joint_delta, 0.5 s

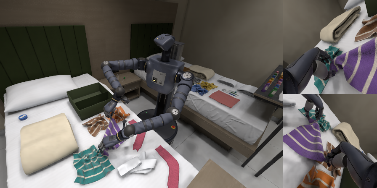R joints 90 38 -107 109 45 -72 84, 557 -141 679, 0 -9 -100, 100 -4 0, 0, tips 15 42 125, 22 51 126, 5 50 127, -12 47 122, -28 49 109. L joints 66 13 -69 47 78 -36 -19, 743 25 639, 18 -16 -97, -72 65 -24, 32, tips 15 -23 124, 21 -70 125, 4 -71 125, -13 -71 121, -27 -73 109. Torso joints 466. Base. Camera 1055 478 1437, -68 -47 -56, -60 79 7

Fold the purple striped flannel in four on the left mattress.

R510504484503494538401500t506543475i496476488m500486492r500501500l500501500 L525544481600430456635501t500500500i500500500m500499500r500500500l499501500 B500500500
